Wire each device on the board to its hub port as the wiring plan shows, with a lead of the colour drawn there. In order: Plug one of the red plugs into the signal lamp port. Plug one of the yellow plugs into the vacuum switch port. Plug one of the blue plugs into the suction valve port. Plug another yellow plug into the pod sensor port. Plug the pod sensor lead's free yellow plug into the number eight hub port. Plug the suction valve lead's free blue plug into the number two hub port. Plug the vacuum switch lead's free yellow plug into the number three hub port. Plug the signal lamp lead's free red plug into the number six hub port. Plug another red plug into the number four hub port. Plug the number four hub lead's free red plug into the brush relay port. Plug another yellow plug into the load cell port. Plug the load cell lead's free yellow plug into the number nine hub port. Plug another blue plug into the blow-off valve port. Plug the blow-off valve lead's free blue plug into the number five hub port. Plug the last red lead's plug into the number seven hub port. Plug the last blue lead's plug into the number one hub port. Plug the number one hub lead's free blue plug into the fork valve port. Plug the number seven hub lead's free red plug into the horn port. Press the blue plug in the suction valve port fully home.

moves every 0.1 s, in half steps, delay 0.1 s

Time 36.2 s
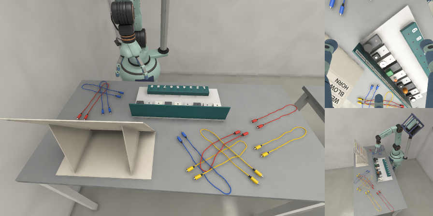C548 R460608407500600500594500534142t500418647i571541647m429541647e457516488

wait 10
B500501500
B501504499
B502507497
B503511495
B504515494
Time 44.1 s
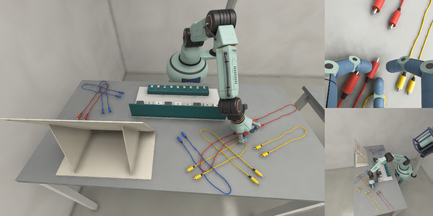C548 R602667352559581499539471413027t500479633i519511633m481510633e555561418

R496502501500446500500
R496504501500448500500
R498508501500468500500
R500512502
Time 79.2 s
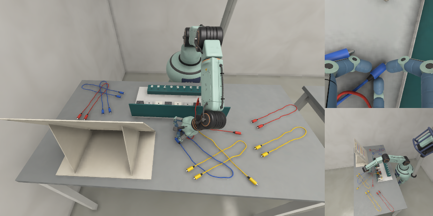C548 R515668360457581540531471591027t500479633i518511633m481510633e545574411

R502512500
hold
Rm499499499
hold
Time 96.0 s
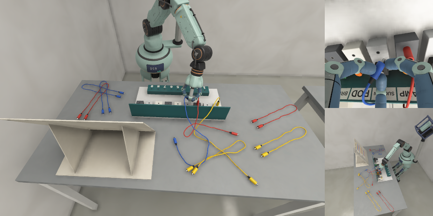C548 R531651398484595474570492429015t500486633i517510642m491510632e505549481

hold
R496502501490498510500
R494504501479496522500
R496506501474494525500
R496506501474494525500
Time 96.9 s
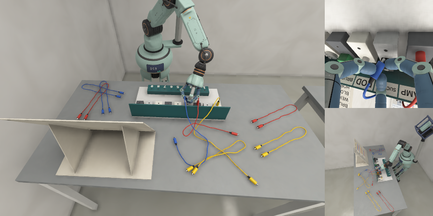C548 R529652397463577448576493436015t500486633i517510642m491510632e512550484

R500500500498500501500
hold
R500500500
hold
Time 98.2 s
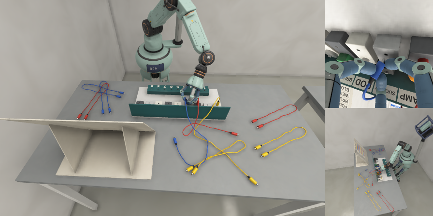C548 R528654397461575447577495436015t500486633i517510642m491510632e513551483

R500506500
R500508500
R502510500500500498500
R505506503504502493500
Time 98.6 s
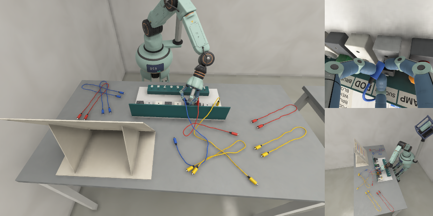C548 R528656397461575447577495436015t500486633i517510642m491510633e513552483

R511504507507500487500
R513502505510500482500i497497499
R511500505511500478500i496495499
R508500502512500474500i497497499
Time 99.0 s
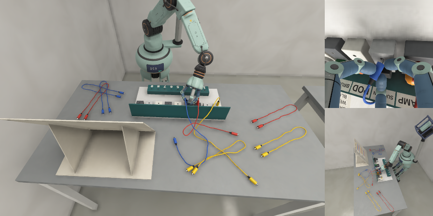C548 R530656398469582452575490435014t500486633i515509642m491510632e511550483

R504500501513500472500i499500500
R502500499515500471500i501502500
R500500498515500471500
R500500498509500479500
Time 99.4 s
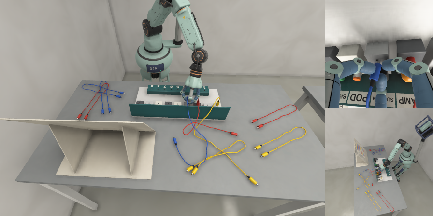C548 R531656399484590459573483434013t500485633i513507641m491510632e506547483

hold
hold
R500494500
R498488500
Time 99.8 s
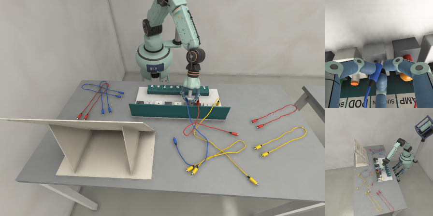C548 R532656399492592463571479433013t500485633i514508641m491510632e504546483

R500484500
R500482500
R500480500
R500482500
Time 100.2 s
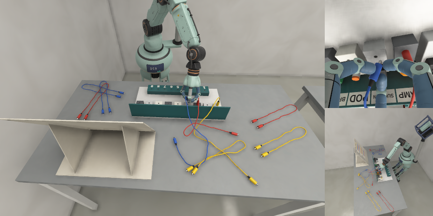C548 R532652399492592462571479433013t500485633i514508641m491510632e503545484

R500490500
hold
hold
R499500498501478502500
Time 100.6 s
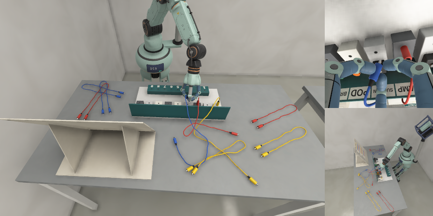C548 R532651399492592463571479433013t500485633i514508641m491510632e503544485

R497502497503456503500
R494502499503448503500
R496502499501446504500
R497504497501446504500
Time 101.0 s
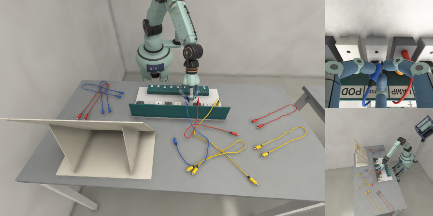C548 R531651398500593463586481453013t500485633i514508641m491510632e500543485

R497504497501446502500
R497502497503448503500
R497502497503448505500
R497504497501446504500
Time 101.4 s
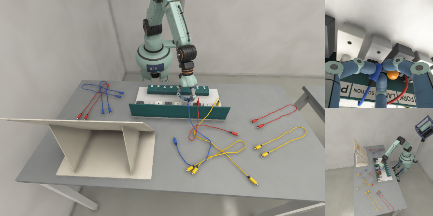C548 R531652398512594467598484491013t500485633i514508641m491510632e497543484

R497504497501448502500
R497510495502468500500
R499516498
R500512498500498500500
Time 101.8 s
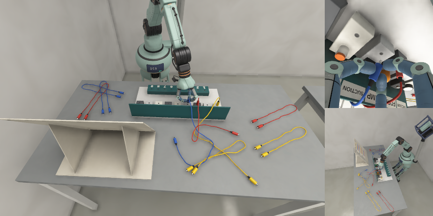C548 R531653397520594474596486524013t500485633i514508641m491510632e495545481

hold
hold
hold
R500506502497498503500
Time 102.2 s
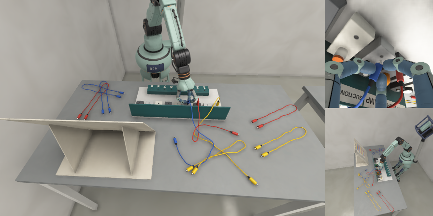C548 R531654397520594474596486524013t500485633i514508641m491510632e495546480

R500510502497498505500
R501510502
R501510504
R500506508506500499500
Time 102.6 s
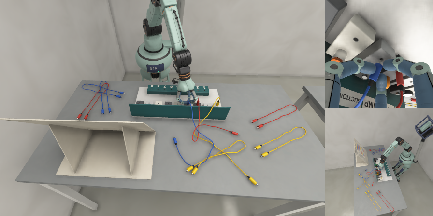C548 R531656397518594473596488525013t500485633i514508641m491510632e495546480

R504502511513500497500
R504502511517500496500
R504502509520500494500
R503502507522500493500
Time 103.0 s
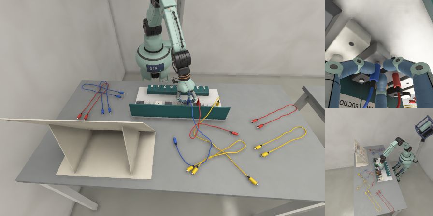C548 R531657399520596482596484524014t500485633i514508641m492510632e495547479

R503502503522500493500
R504502501515500495500
hold
hold
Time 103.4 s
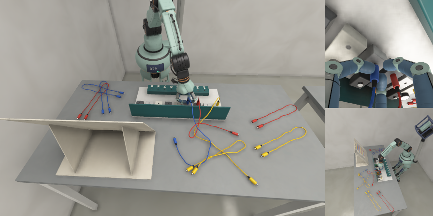C548 R531657400524597494595478521014t500484634i514508641m492509632e495552475

R503504503501500506500
R503504503501500515500
R506506501
R504508501
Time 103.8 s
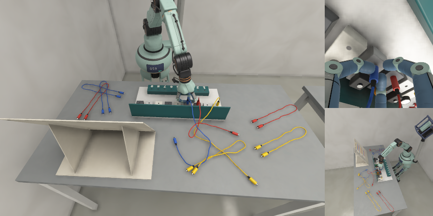C548 R531657401517598494596484521013t500484633i514508641m493509631e496552475

R502510500
R500508498i500500502
R500504500i498499501
Ri496497501
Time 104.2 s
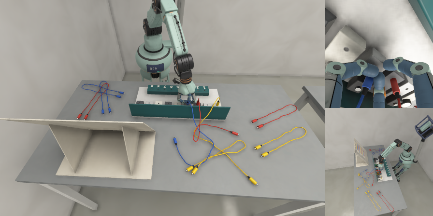C548 R531659401518598494596484521006t500491630i514508642m494504629e497553475

R500500500i495497501
hold
Rt500494503i498499491m493504504
R500502498500500502500t500490503i507504488m489506504
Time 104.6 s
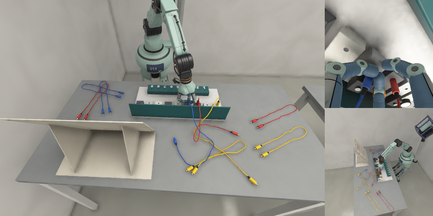C548 R531658401518598494596484521004t500491630i512507644m494504629e497553475

R499498498499500504500i508505487
R499486498496500509500i506504494
R499474494492502517500i501501499m498501500
R499466494494504519500i499499502
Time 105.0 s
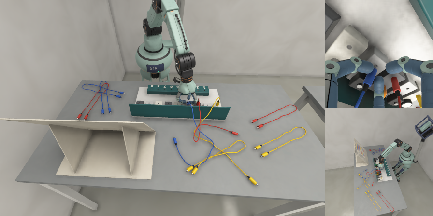C548 R531656400511599491597491521023t500481633i518510631m484510633e498552476

R499464494494502517500
R499476496495500511500
hold
hold
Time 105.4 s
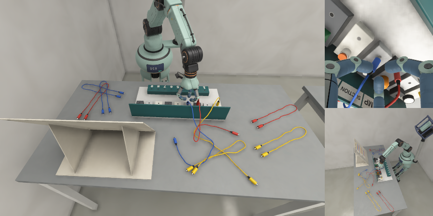C548 R531651399502599488598500520022t500481633i517510633m484510633e500550478

hold
hold
R498502491505500503500
R495504485511500507500
R494504480
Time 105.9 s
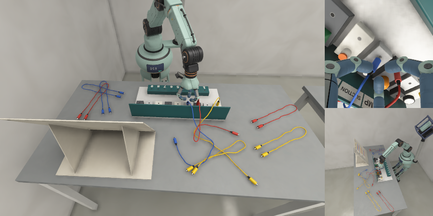C548 R530651399501599489598501520022t500481633i517509633m484510633e500551477

R494504480
R495502485500500500500
R498502489
R499502494
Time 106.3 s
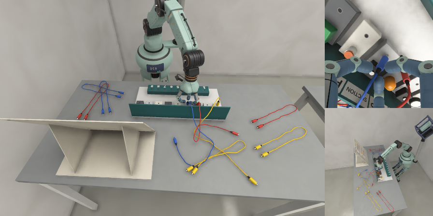C548 R529652395499600493598502520022t500481633i517509633m484510633e501556474

hold
hold
hold
Rt500505500i496498500m504497500
hold
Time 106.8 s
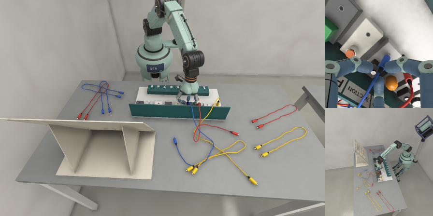C548 R529652394499600493598502520022t500481633i517509633m484510633e501557473

Rt500505500i495498500m504497500
Rt500500499i498499499m502499499
Rt500503498i496497497m504498497
Rt500501499i499499499m502499499
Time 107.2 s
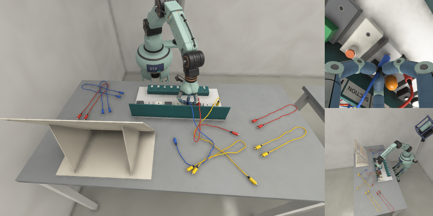C548 R529652394499600493598502520012t500486633i512507633m488507633e501557473

Rt500503499i496498498m504498498
Rt500502499i496498498m504498498
Rt500499501i502501501m499501501
Rt500500501i500500501m501500500
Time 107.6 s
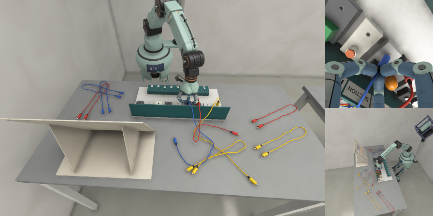C548 R529652394499600493598502520005t500488631i509505630m491505631e501557473

Rt500501500
Rt500500501i501500502m498501502
Rm498501502
hold
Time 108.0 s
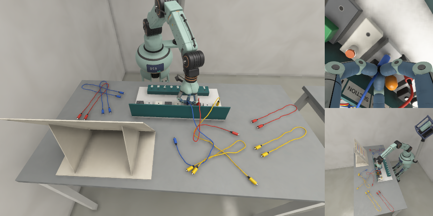C548 R529652394499600493598502520007t500488632i510506632m490506632e501557473

hold
R501500502i500501500
R503500507500500502500
R504500511497500503500
R505498515496500501500
R505498515496500501500
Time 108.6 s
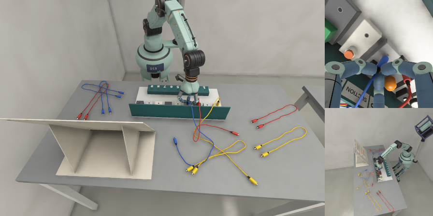C548 R529652395498600492598504520009t500488633i510506633m490506633e501556474

R503500513497500503500
R504500511497500503500
R504500509498500501500
R503502507
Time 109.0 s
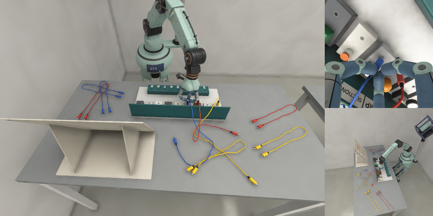C548 R530652398496599489598506520009t500488633i511507633m489506633e502552477

R501504502
hold
R500502500
hold
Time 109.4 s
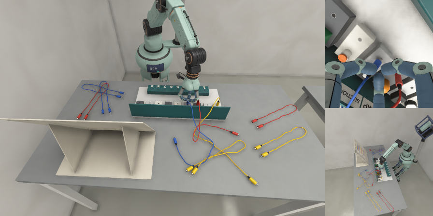C548 R530652399496599489598506520009t500488633i511507633m489506633e502552477

hold
Rt500490500i509505500m491505500
hold
hold
hold
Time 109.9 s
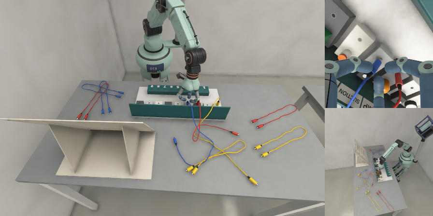C548 R530652399496599489598506520025t500479633i517510632m482510633e502552477

hold
hold
R499504498496500501500
R497508495491500504500
R499508496491498504500
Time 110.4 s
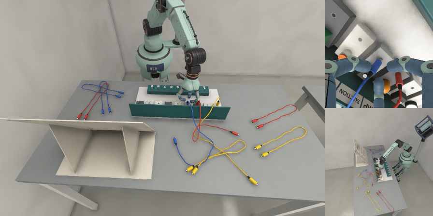C548 R530653398496599488598506520029t500477633i519512633m481511633e502552477

hold
hold
hold
hold
R498504500
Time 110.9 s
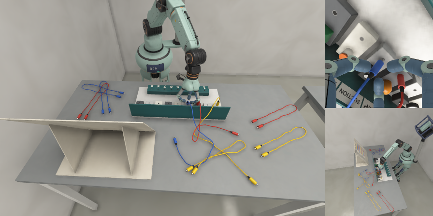C548 R530654398494598483597509521029t500477633i519512633m480511633e502552478

R497508497
R497508497
R499506498
hold
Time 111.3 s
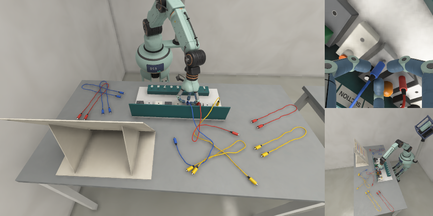C548 R530655397495598484597509520029t500477633i519512633m480511633e502552477

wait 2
Rt500506500i496497500m505497500
hold
Rt500506500i496497500m505497500
Rt500504500i495497500m505497500
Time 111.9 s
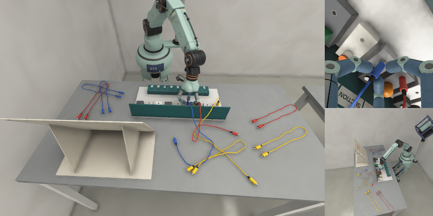C548 R530655397495598483597509520022t500482633i517510633m483509633e502552477

Rt500503500m505497500
Rt500499500i495498500m501500500
Ri495498500m500500499
Ri495497500
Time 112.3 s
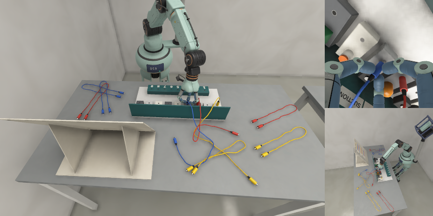C548 R530655397494598483597509520014t500484633i512507633m487508634e502552477

Ri495497500
Ri495497499
Rt500501499i499499499m501499499
Rt500504498i498498497m504497497
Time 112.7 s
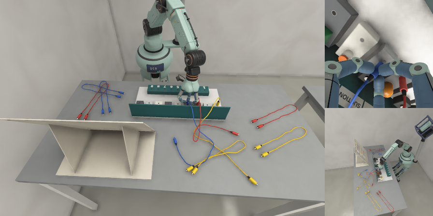C548 R530655397494598484597509520011t500483633i506504633m486508633e502552477

Rt500504498i497498497m505497497
hold
Rt500504498m506496497
Ri505503504
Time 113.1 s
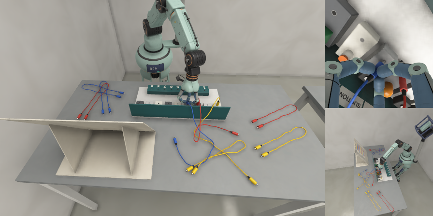C548 R530655397494598484597509520008t500484633i505503631m487508633e502552477

hold
hold
Ri504502503m505495496
Ri502501502
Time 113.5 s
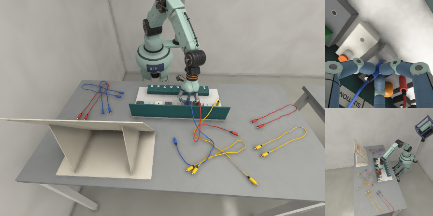C548 R530655397494598483597509520011t500485633i509505634m488509633e502552477

Ri501501502
hold
hold
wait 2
R501500502501498504500
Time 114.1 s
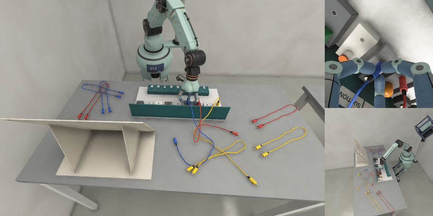C548 R530655397494598483597509520013t500485633i511506637m488509633e502552477

R503500505503496507500
R504500509
R504500511
R505500515
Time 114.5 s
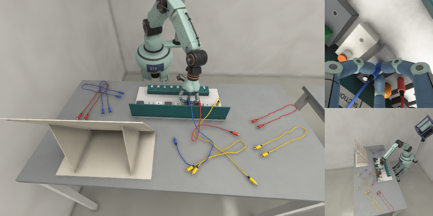C548 R530655398492598484597512522013t500485633i511506637m488509633e503552478

R505502515
R504502509
R503504505
hold
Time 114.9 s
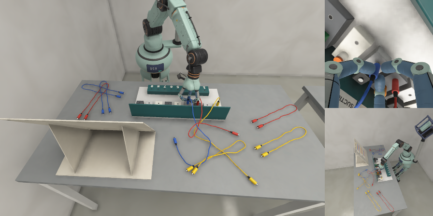C548 R531655401492598484597512522013t500485633i511506637m488509633e503551479

R500502502
hold
hold
R500502498502500499500i502501503
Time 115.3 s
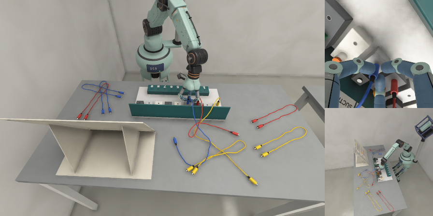C548 R531655401492598484597512522013t500485633i511506637m488509632e503551479

R500502498506500499500
R499504498i502501503
Ri502501502
R500506500
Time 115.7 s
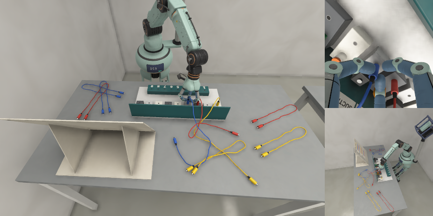C548 R531656401492599487597511523014t500485632i513508640m489509632e503552478

Ri499499502
R500502500i496497501
hold
Ri496498501
